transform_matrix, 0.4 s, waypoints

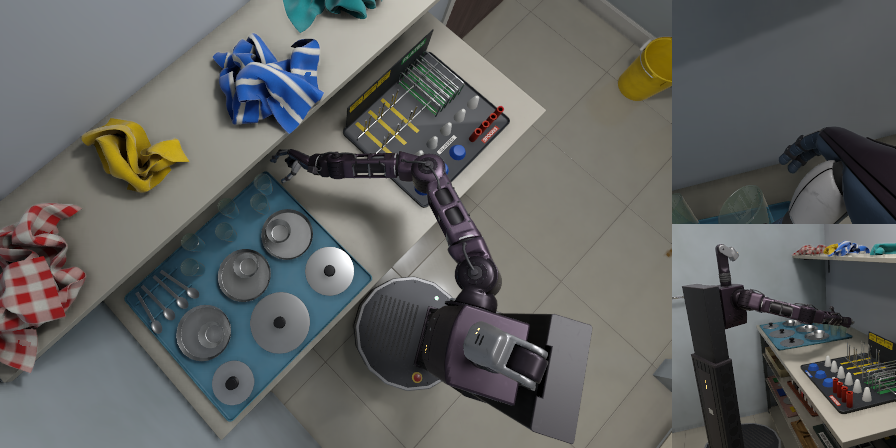R 666 -353 121, 63 59 -50, 69 -73 0, 62, tips 13 2 105, 20 77 105, 5 77 105, -8 34 55, -17 33 50. Base. Camera 373 4 1290, 6 -20 -98, -96 -29 0
matrix: 0.368 0.686 0.628 0.666 0.343 -0.728 0.594 -0.353 0.864 -0.003 -0.503 0.121; gripper: 0.062; thumb: 0.013 0.002 0.105; index: 0.020 0.077 0.105; middle: 0.005 0.077 0.105; ring: -0.008 0.034 0.055; little: -0.017 0.033 0.050
base: 0.000 0.000 0.000

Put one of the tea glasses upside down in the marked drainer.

matrix: 0.364 0.691 0.624 0.665 0.351 -0.722 0.596 -0.354 0.863 0.003 -0.506 0.108; little: -0.018 0.033 0.050
